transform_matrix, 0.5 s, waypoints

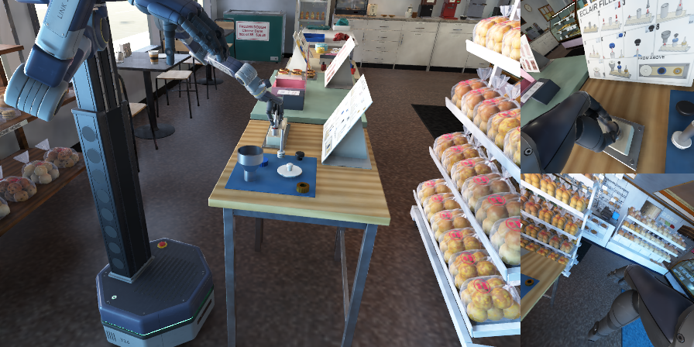R 492 -359 1322, 17 21 -96, 98 8 19, 96, tips 15 -12 123, 21 106 124, 4 106 125, -13 107 122, -28 104 102. L 443 377 924, 18 -13 -97, -58 -82 0, 9, tips 15 -28 124, 16 -59 126, 7 -45 63, -10 -43 56, -22 -41 51. Base. Camera 849 -998 1460, -28 83 -48, 94 34 2
right matrix: -0.112 0.979 0.168 0.492 0.974 0.075 0.212 -0.359 0.195 0.188 -0.963 1.322; gripper: 0.096; thumb: 0.015 -0.012 0.123; index: 0.021 0.106 0.124; middle: 0.004 0.106 0.125; ring: -0.013 0.107 0.122; little: -0.028 0.104 0.102
left matrix: 0.797 -0.576 0.183 0.443 -0.560 -0.818 -0.133 0.377 0.226 0.003 -0.974 0.924; gripper: 0.009; thumb: 0.015 -0.028 0.124; index: 0.016 -0.059 0.126; middle: 0.007 -0.045 0.063; ring: -0.010 -0.043 0.056; little: -0.022 -0.041 0.051
base: 0.000 0.000 0.000

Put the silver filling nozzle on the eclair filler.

right matrix: -0.112 0.979 0.168 0.492 0.974 0.075 0.213 -0.360 0.196 0.187 -0.963 1.322
left matrix: 0.800 -0.571 0.187 0.443 -0.556 -0.821 -0.131 0.377 0.228 0.001 -0.974 0.916; gripper: 0.000; thumb: 0.017 -0.038 0.122; index: 0.018 -0.050 0.123; middle: 0.006 -0.044 0.064; ring: -0.011 -0.043 0.056; little: -0.021 -0.040 0.052
